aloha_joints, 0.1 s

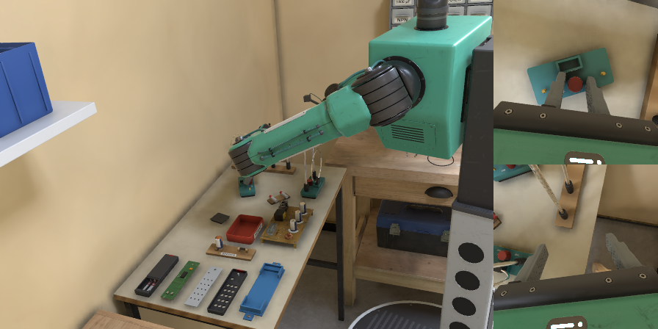R joints 61 57 -89 113 -133 45 33, 569 -214 122, 45 32 -84, 58 -81 0, 88. L joints 61 14 -90 74 -144 73 89, 683 38 43, 44 12 -89, 29 -96 1, 31. Torso joints 758. Base. Camera -338 1208 887, 59 -67 -45, -78 -61 -11
[1.066, 0.241, -1.578, 1.300, -2.515, 1.268, 1.551, 0.28, 1.061, 0.996, -1.559, 1.971, -2.318, 0.784, 0.575, 0.80, 0.758, 0.000, 0.000, 0.000]

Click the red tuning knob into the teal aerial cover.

[1.066, 0.240, -1.579, 1.298, -2.516, 1.267, 1.550, 0.32, 1.061, 0.995, -1.559, 1.970, -2.318, 0.783, 0.575, 0.80, 0.758, 0.000, 0.000, 0.000]
